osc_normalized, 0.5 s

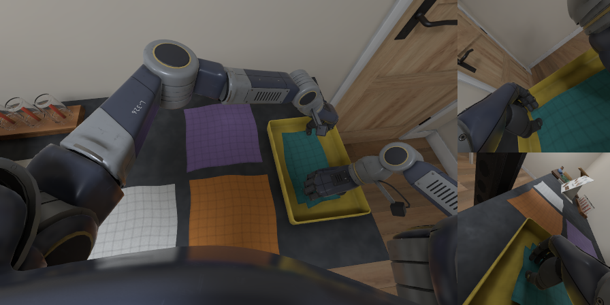R 278 -256 20, 0 0 -100, -23 97 0, 21, tips 14 29 124, 21 65 125, 4 65 125, -13 66 122, -27 68 109. L 478 -243 69, 0 0 -100, -30 95 0, 22, tips 15 -28 124, 21 -65 125, 4 -65 126, -12 -66 122, -28 -68 109. Base. Head 6 64. Camera 94 4 652, 43 5 -90, 10 -99 0

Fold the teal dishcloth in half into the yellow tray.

[0.008, -0.075, -0.002, 0.000, 0.000, 0.000, 0.53, 0.004, -0.005, -0.002, 0.000, 0.000, 0.000, 0.000, 0.000, 0.000, 0.000, 0.000, 0.000, 0.000, 0.000, 0.000, 0.000, 0.000, 0.000, 0.000, 0.000, 0.000, 0.54, 0.000, 0.000, 0.000, 0.000, 0.000, 0.000, 0.000, 0.000, 0.000, 0.000, 0.000, 0.000, 0.000, 0.000, 0.000, 0.000, 0.000, 0.000, 0.000, 0.000]
